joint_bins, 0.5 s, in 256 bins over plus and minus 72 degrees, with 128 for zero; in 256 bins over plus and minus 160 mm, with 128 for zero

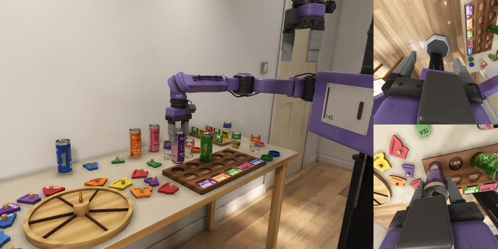R joints 91 29 91 54 -54 -112 122, 652 -246 156, 0 0 -100, -87 -49 0, 53. L joints 151 27 67 86 95 130 -172, 412 101 476, 0 0 -100, 0 -100 0, 94. Torso joints 677. Base. Camera 872 734 466, -24 -94 -25, -97 24 4

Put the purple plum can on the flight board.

126 128 128 128 126 131 127 127 128 128 128 128 128 128 128 255 129 128 128 128
